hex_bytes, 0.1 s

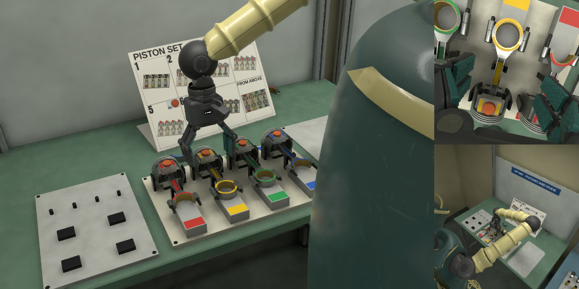R -47 568 877, 5 99 -13, -93 0 -37, 92. Base. Camera 675, -3 52 85, 100 5 0

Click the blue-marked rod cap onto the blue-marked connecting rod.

6E58317E38087C481B2DC800800800
